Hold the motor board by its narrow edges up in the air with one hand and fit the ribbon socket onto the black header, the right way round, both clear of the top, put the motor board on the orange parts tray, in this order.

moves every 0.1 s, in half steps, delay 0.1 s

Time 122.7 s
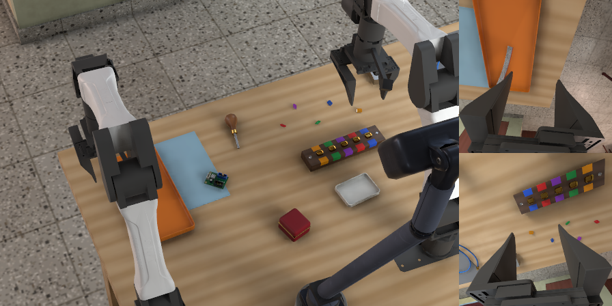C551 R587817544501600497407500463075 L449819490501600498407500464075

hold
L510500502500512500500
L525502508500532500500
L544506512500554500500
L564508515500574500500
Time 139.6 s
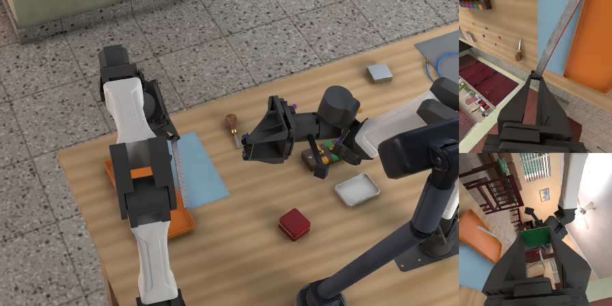C551 R515779477404483479518402499044 L479807508542579544416552486016

L557422421514490442500
L555420422514488440500
L554420424514488440500
L551424430513490443500
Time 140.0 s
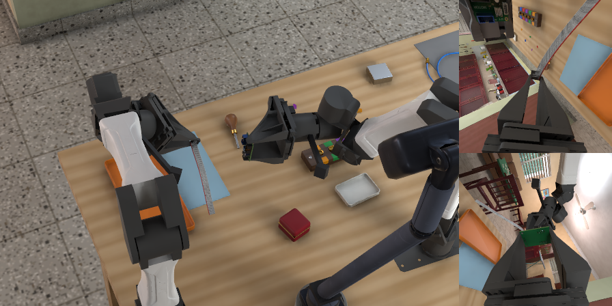C551 R515779477404483479518402499044 L491790491567550555448584487016

L548430433512492449500
L544448444509494459500
L540468460505496468500
L537492480503498478500
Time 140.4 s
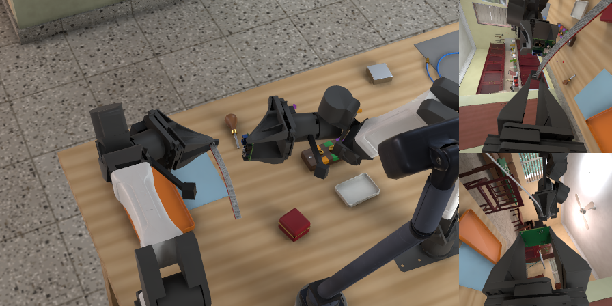C551 R515779477404483479518402499044 L500778480575524562476597492016

L538506494501500486500
L530510503
L519508505
L510504502500500498500
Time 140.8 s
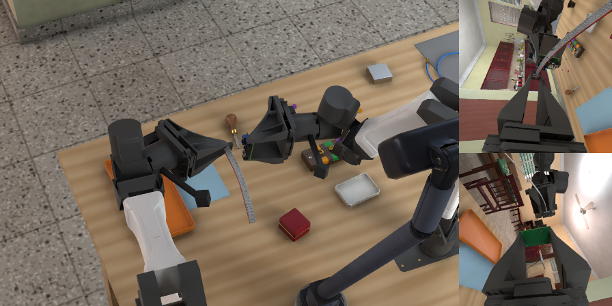C551 R515779477404483479518402499044 L506776477576513563489599493016

hold
hold
hold
L508508502502496500500
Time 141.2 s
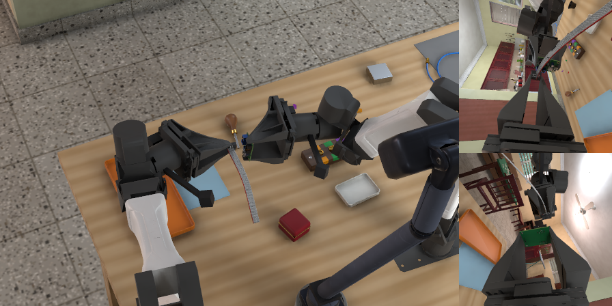C551 R515779477404483479518402499044 L508777477576512563490599493016

L514514503501494502500
L518518504502494500500
L516516504502496500500
L514514503
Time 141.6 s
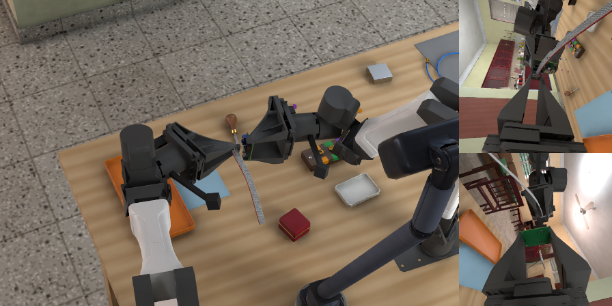C551 R515779477404483479518402499044 L510779478574512566490599494016

L511512505
hold
L504506501
L502504500
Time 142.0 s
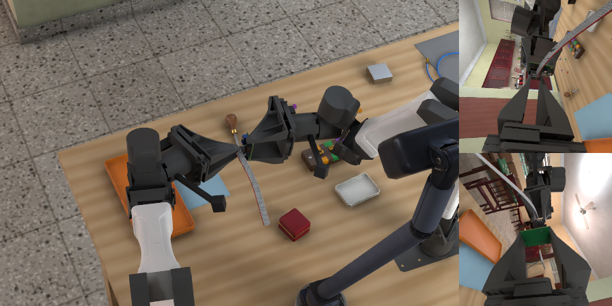C551 R515779477404483479518402499044 L512781479574512566489599494016

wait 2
L501502502
L505500503
L507500504498500500500
L507500504
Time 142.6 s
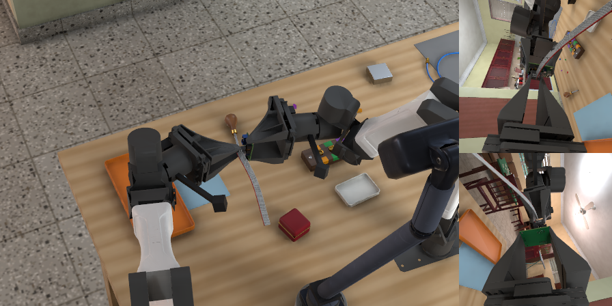C551 R515780477404483479518402499044 L513781479574512566489599494016

L505498503
L505496503
hold
hold
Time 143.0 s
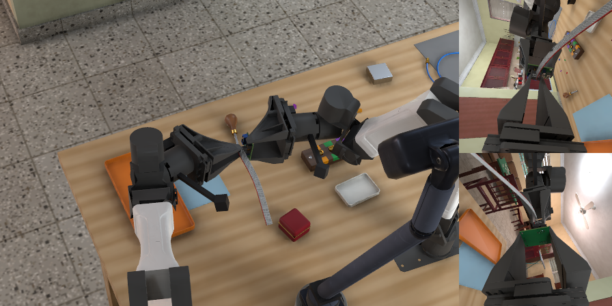C551 R515780477404483479518402499044 L513781479574512567490599493016

hold
L501496502500500500500
L499496504500498500500
L497494503500498498500
hold
L501494502
hold
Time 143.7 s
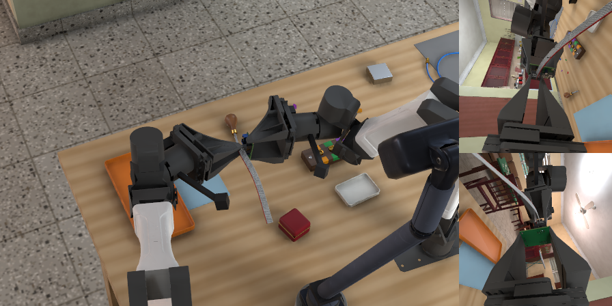C551 R515780478404483479518402500044 L513781480573512567490599493016

L501496502
L504498501
L506498501
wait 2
L504496501
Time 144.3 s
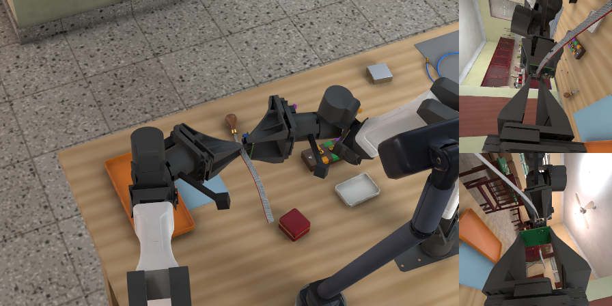C551 R515780478404483480518402499044 L514781480573512567490599493016

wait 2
R497496495 L511502496500504500500
R493498496500502500500 L516508491498508500500
R488498497498502500500 L524510487496512499500
R485498494 L533512483494516499500
R479494493498504501500 L540512476492520498500
R477490493498506501500 L544512469492524498500
R477490495 L542512469492524498500
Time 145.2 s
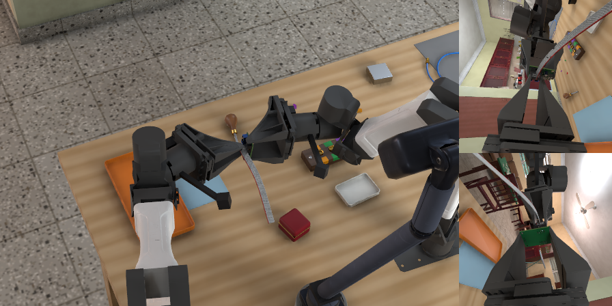C551 R515780477404483480517402499044 L515781480574512566490599493016

R478490497 L535512471
R486492499498504501500 L524510483496514499500
R496496501 L512508494498504501500
R501498502500502500500 L501504504500498502500
R505500503500500500500 L493502511501494502500
R505500503 L493500511501494502500
R504500501 L494500509
R502498500 L499502504
R500498498 L504502501500500500500
R500496498
hold
R500498500
hold
R500498500500500502518
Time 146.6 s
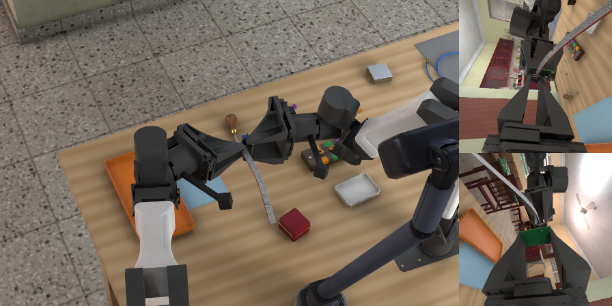C551 R515780477404483479517402499044 L515781480574512566490599493016

hold
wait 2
R502500500
R510502502 L496502501
R522504503500500498500 L492502498
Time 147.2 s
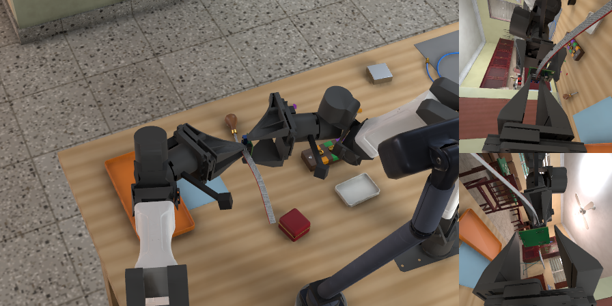C551 R515780478404482480518402499062 L515781480574512566490599493016

R535506508 L486504497500500502500
R540506511 L478506497499500504500
R537506511 L470512505495498513500
R531506507 L463518516493498523500
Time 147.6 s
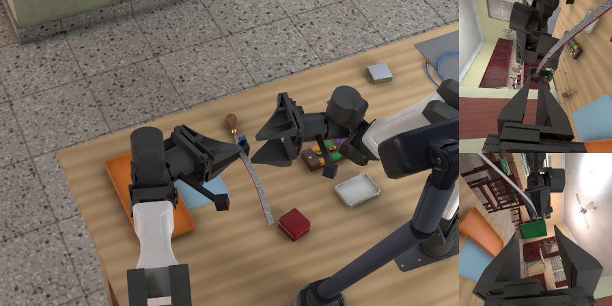C551 R519781479403483480517401499062 L513782480574513566489599492016

R520502503502498500500 L453528526488498534500
L443540532484498543500
L437546535480496553500
L432550536478498559500
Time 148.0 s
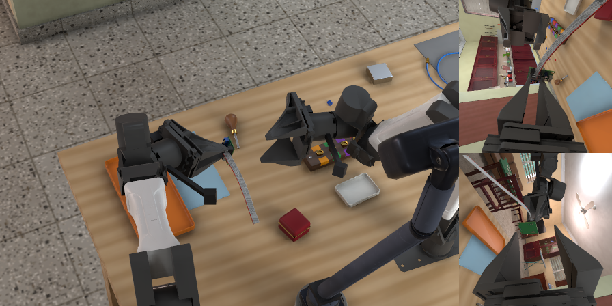C551 R524782480404484479517401499062 L505787483569530566473595485016

L428552535478498559500
L426554534476498558500
L426554534476496560500
L426552536478496561500
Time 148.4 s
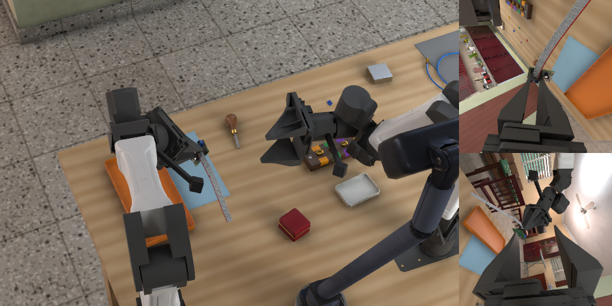C551 R524782480404484479517401499062 L493797490550562561440576473016

L428550535478496561500
L428548535478496559500
L428548537476498558500
L429548539476498558500
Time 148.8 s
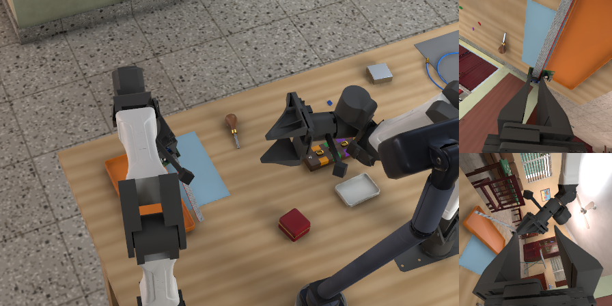C551 R524782480404484479517401499062 L477808497515586549416537460016

L441554534480498551500
L455560525485498538500
L472564514491500522500
L486564509495500511500
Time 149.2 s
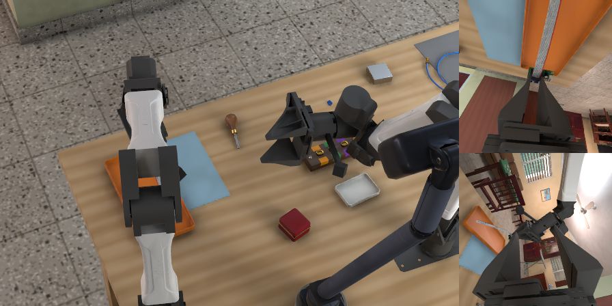C551 R524782480404484479517401499062 L465818503485592537410503456016

L496554501
L500540500
L500522500
hold
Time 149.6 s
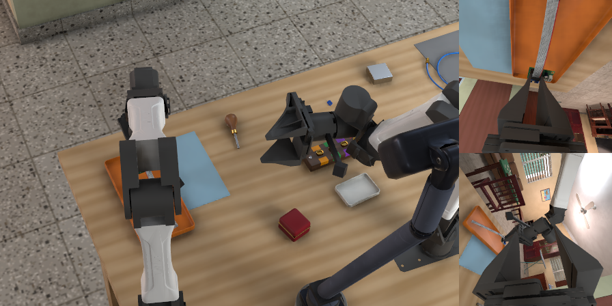C551 R524782480404484479517401499062 L464828504480591535410498456016

hold
hold
L499516504
L497530505500500502500
L499536506
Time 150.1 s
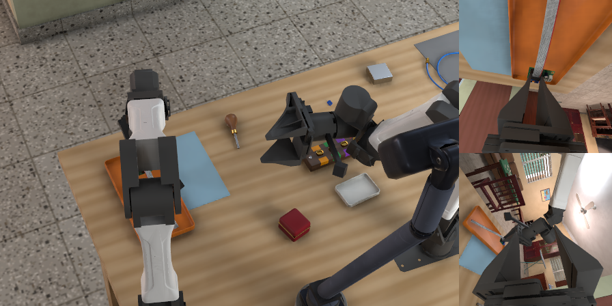C551 R524782480404484479517401499062 L463829504480591535410498456016

L497534503
L499526504
L498522501
L498518500500500500500
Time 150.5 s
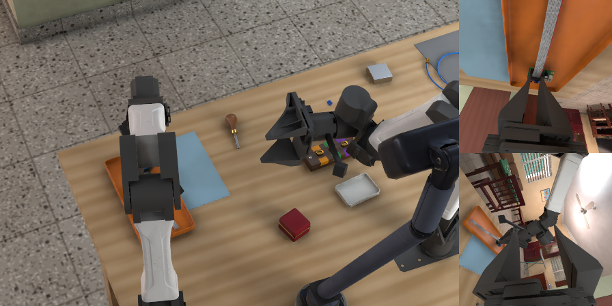C551 R524782480404484479517401499062 L463835505480591535410497456016

L498516500
hold
hold
hold
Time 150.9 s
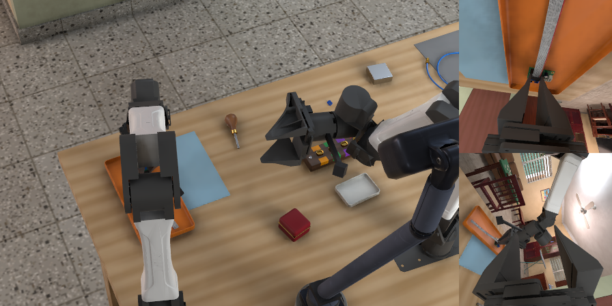C551 R524782480404484479517401499062 L463836506480591536410498456016

L499510496498500500516
hold
hold
hold
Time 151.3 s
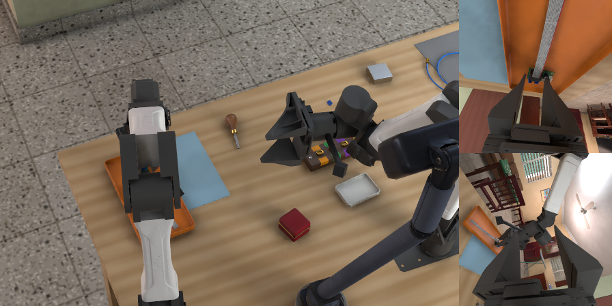C551 R524782480404484479517401499062 L463837506480591536410498456032

hold
L499498498
L501484496
L503460497500500500500
L502436499
L505414497
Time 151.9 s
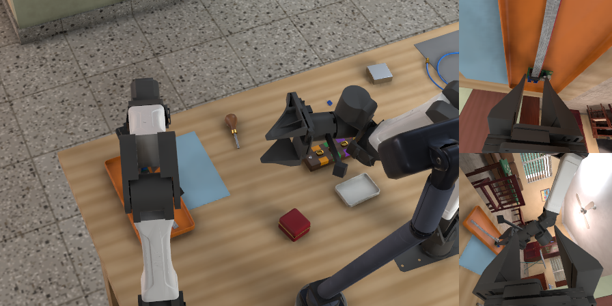C551 R524782480404484479517401499062 L463834505480592535410497456032

L508404494506500501500
L510412490
L509430490
L506458493
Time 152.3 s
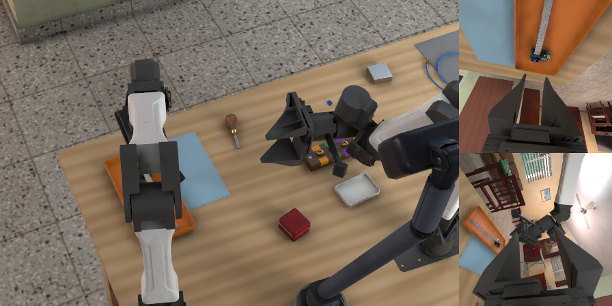C551 R524782480404484479517401499062 L464821504480591537410498456032

L501480496
L500490498
hold
hold
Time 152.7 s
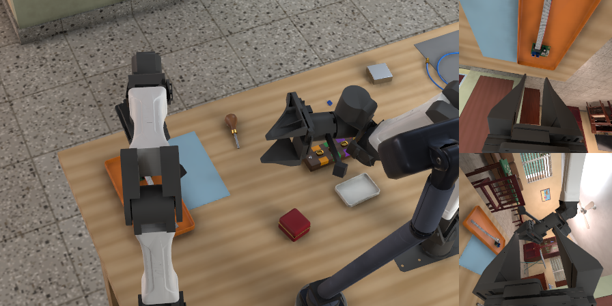C551 R524782480404484479517401499062 L465814503480591537410498456032

hold
hold
hold
hold
